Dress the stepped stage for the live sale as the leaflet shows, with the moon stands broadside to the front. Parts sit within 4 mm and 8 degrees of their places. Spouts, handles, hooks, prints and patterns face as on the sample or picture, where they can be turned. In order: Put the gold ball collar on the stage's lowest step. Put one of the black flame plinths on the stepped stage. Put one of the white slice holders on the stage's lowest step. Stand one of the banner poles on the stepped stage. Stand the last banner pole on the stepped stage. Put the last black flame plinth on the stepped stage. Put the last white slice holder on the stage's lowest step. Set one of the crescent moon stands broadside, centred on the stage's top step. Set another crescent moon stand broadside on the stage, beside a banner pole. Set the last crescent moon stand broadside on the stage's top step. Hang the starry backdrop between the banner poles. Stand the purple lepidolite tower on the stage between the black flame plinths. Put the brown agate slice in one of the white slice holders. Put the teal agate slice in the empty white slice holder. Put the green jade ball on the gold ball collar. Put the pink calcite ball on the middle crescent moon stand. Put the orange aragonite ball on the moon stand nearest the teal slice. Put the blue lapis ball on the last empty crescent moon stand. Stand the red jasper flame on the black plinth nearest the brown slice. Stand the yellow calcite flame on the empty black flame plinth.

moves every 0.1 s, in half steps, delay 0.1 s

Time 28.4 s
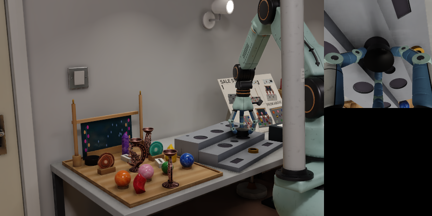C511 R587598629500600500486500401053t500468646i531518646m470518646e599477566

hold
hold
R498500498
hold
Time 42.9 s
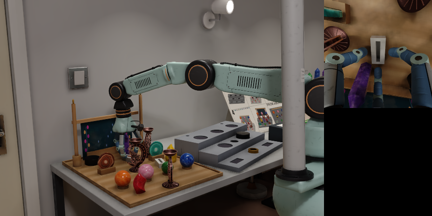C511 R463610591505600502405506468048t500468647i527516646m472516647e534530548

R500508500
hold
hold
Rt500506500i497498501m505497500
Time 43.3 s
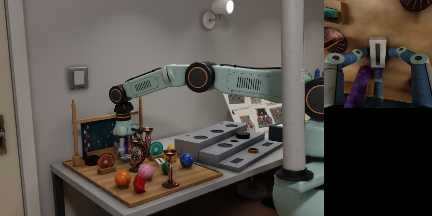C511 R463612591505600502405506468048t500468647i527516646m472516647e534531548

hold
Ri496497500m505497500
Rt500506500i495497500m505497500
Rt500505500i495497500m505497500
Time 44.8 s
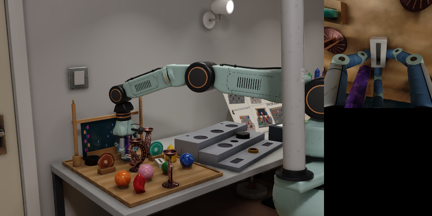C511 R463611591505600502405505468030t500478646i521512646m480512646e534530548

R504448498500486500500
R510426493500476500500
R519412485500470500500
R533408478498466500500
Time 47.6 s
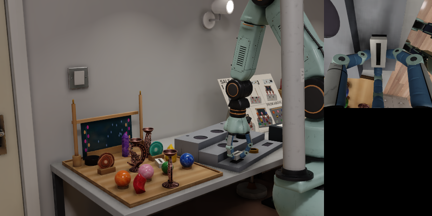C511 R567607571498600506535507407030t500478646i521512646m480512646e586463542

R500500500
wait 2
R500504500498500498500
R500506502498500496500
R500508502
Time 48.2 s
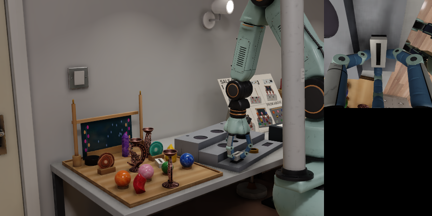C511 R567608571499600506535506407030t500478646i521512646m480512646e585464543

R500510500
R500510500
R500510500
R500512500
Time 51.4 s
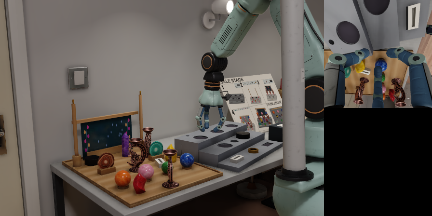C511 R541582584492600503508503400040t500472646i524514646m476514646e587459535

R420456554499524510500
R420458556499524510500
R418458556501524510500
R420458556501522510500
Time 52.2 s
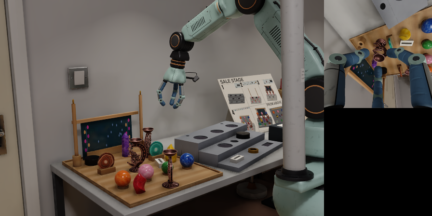C511 R505562608480598507472501404040t500472646i524514646m476514646e574470545

R420456556503524510500
R420458556503522510500
R423462551505520508500
R431466547505520508500
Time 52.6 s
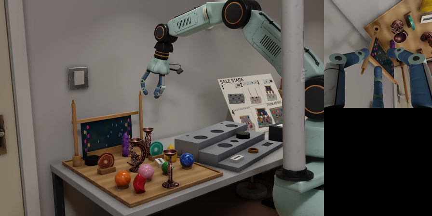C511 R486551622476596513454500411040t500472646i524514646m476514646e561486554

R452478531502512506500
R469488520502506504500
R487494511
hold
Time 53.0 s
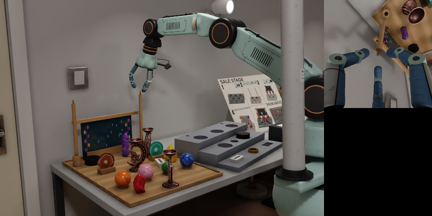C511 R476547628474595516446500416040t500472646i524514646m476514646e555498558

hold
R500500500
R500508500
R500518500
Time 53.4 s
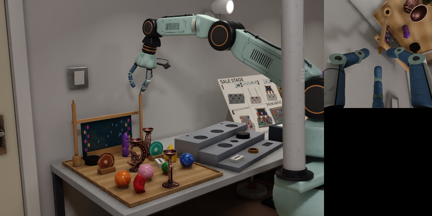C511 R476547628474595517446500416040t500472646i524514646m476514646e555498558

R502532500
R502544500
R502552500
R500556500
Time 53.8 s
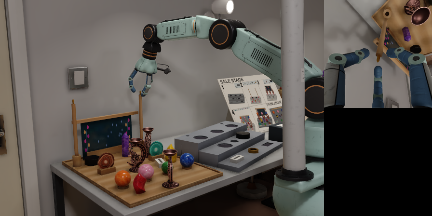C511 R477555628474595517447500415040t500472646i524514646m476514646e556496558

R500556500
R500552498
R500536498
R500522500
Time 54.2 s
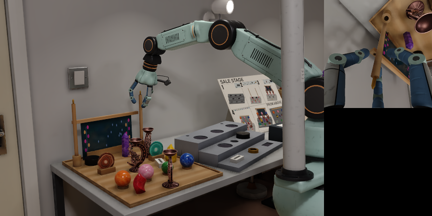C511 R477567628474595517447500415040t500472646i524514646m476514646e556497558

R500510500
R500504500
hold
Rt500505500i497498500m503498500
hold
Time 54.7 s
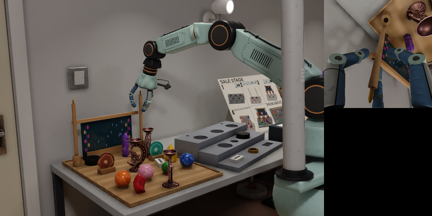C511 R477569628474595517447500415040t500472646i524514646m476514646e556497558

Rt500505500i497498500
Rt500505500i496498500m503498500
Rt500505500m503498500
Rt500505500i497498500m503498500
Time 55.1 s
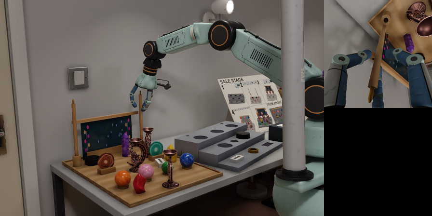C511 R477569628474595517447500415029t500479647i520511646m479512646e556497558

Rt500505500i496498500m503498500
Rt500505500m503498500
Rt500505500i496498500m503498500
Rt500505500i496498500m503498500
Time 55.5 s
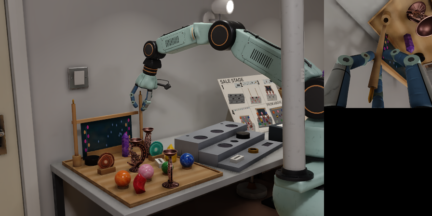C511 R477569628474595517447500415020t500485647i516509646m483510646e556497558

Rt500505500m503498500
Rt500505500i496498500m504498500
Rt500505500i496498500m500501500
Rt500502499i498498499m502499499
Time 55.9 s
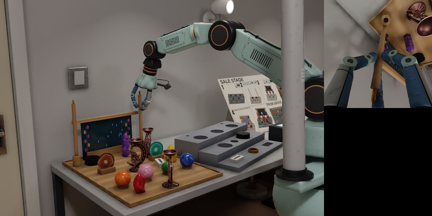C511 R477569628474595517447500415012t500490647i513508647m485509647e556497558

Rt500504497i494496496m507496496
Rt500506495i491494494m511493494
Rt500505497i493496496m508495496
Rm506496497
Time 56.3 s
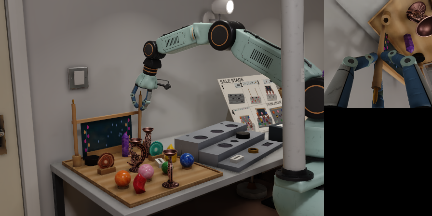C511 R477569628474595517447500415010t500491646i512507646m486508646e555497558

hold
R500494500
R500486500t500506497
R500474500i493496496
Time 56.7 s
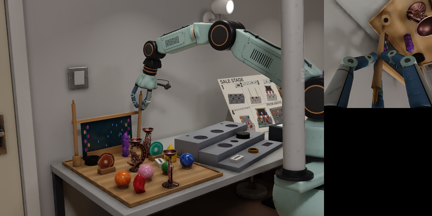C511 R477568628474595517447500415010t500491646i512507646m486507645e556497558

R500464500i492496496m507496497
R500458500
R500460500
R500470500
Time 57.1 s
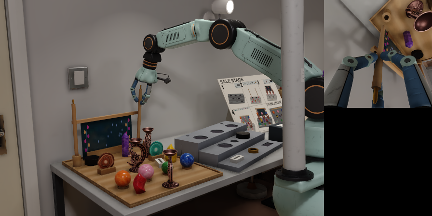C511 R477561628474595517447500415010t500491646i512507646m486508646e556496558

R500482500t500507497
R500492500i491496495m508496496
Ri491495495m508495496
hold
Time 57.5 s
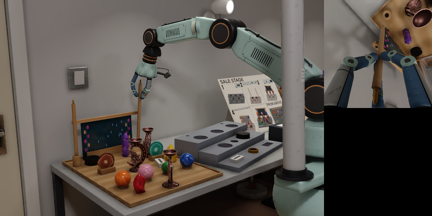C511 R477557628474595517447500415010t500491646i512507646m486508646e556496558

Rt500507496
R502498502i490495495m509495496
R510496505
R523490508500502500500
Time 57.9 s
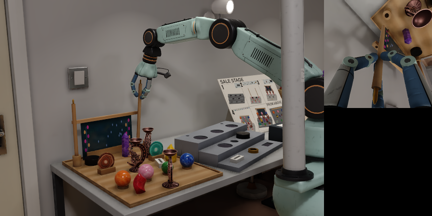C511 R477557628474595517447500415010t500491646i512507646m486508646e556496558

R547486517498512498500
R570482525498520498500
R586478532498524498500
R593476534498526498500
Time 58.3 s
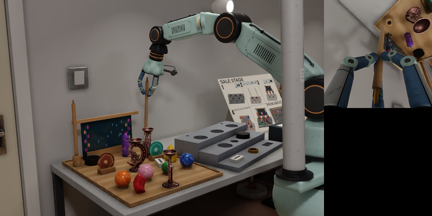C511 R486554632476595518440500420010t500491646i512507646m487508646e562490558

R595478534498528496500
R595478534498528496500
R595478536498528496500
R597480535498528498500
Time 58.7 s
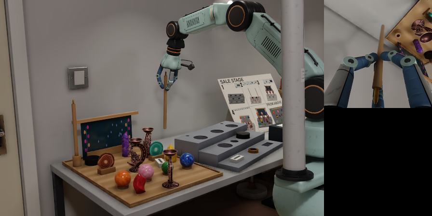C511 R507549639481596521425500434010t500491646i512507646m487508646e572481558

R597484535498528498500
R597488535498528496500
R595494538498528496500
R595498538498528498500
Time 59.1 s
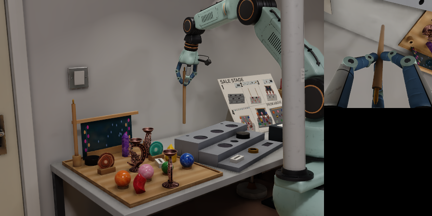C511 R529545647487597523413500452010t500491646i512507646m487508646e581476558

R595502540498528498500
R597504539498528498500
R595506540498526498500
R591508538498526498500
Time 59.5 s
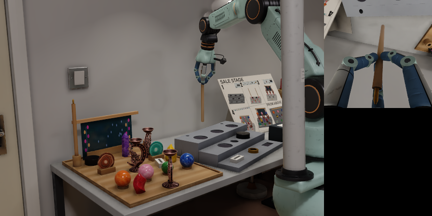C511 R552546656493597523404500473010t500491646i512507646m487508646e590476563

R578508533498524498500
R562508526498518498500
R545508519500512498500
R529508512
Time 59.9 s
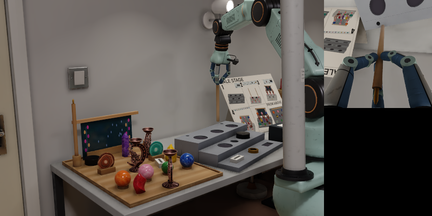C511 R569547663498598522401500489010t500491646i512507646m487508646e594478566

R515504507500502500500
hold
hold
hold
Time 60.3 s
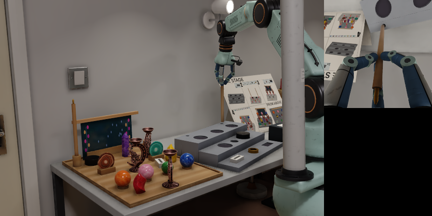C511 R571548664498598522400500491010t500491646i512507646m487508646e595479567

R500500498t500509495i486492491m513492492
R502502498500500502500t500510495i485492491m514491492
R502502498500500504500
R502502498t500510494i485492491
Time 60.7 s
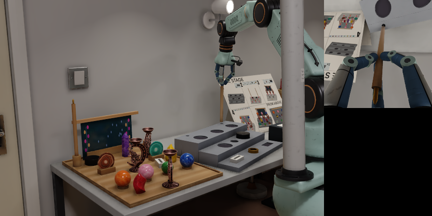C511 R572548664497597522400499491009t500491646i512507646m487507645e595478567

R502504500500500502500
R500508500
R500512500
R500512500
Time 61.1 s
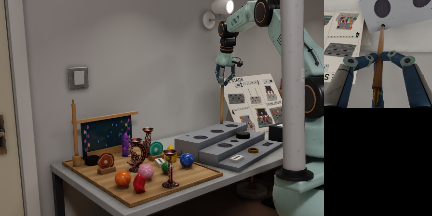C511 R572550664496597522400498491009t500491645i512507646m487507645e596478567

R500512500
R500500500
hold
hold
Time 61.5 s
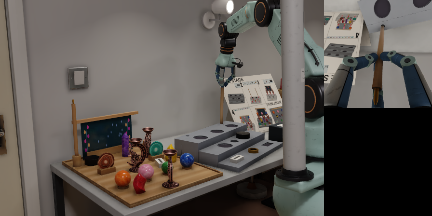C511 R572550664496597522400498490009t500491645i512507645m487507645e596478567

hold
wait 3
R500500498498500500500
R500498498
R500502500498500498500
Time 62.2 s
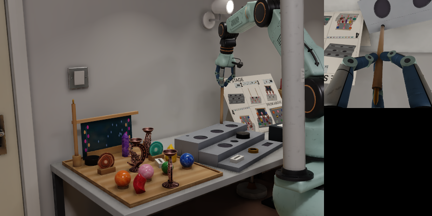C511 R572550664496598522400498491009t500491645i512507645m487507645e596478567

R500508500
R500512500
R500510500
R500510500
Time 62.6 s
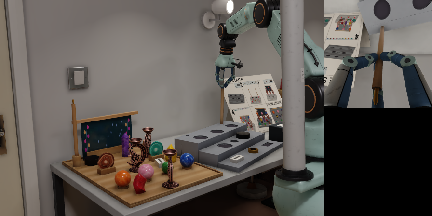C511 R572552664497598521400499491009t500491645i512507645m487507645e595479567

R500510500
R500512500
R500512500
R500510500t500510495m514493492
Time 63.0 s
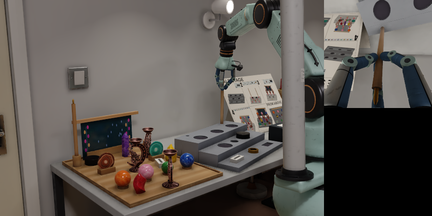C511 R572555664497598521400499491009t500491645i512507645m487507645e595479568

R500510500
R500510500
R500510500
R500512500
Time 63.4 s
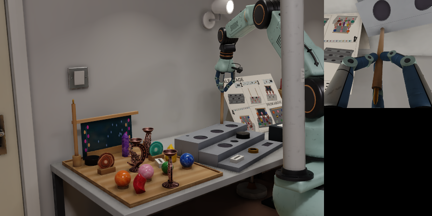C511 R572557664497598521400499491009t500491646i512506645m487507645e595480568

R500512500
R500512500
R500510500
R500510500
